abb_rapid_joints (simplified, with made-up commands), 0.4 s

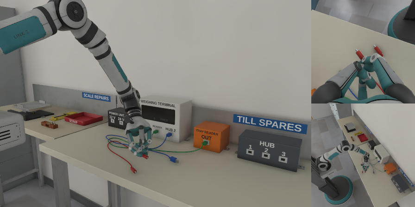R joints 12 56 89 -40 63 -36, 526 -244 60, -41 -50 -76, 48 59 -65, 19, tips 0 30 94, -6 1 129, 8 5 140, -9 8 143, 17 6 111. Torso joints 776. Base. Camera -189 -672 438, 87 45 -21, 46 -89 0
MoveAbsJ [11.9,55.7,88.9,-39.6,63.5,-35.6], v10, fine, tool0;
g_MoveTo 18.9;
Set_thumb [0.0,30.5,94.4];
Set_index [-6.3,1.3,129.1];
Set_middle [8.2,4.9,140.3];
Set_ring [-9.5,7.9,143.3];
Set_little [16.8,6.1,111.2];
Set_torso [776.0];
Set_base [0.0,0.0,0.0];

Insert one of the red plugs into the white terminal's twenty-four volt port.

MoveAbsJ [7.1,53.1,90.5,-45.0,63.3,-43.1], v150, fine, tool0;
g_MoveTo 4.2;
Set_thumb [0.0,28.4,100.7];
Set_index [-18.2,6.1,112.9];
Set_middle [0.6,1.8,135.7];
Set_ring [0.1,0.9,135.9];
Set_little [18.5,6.1,109.5];
Set_base [0.3,0.0,0.0];
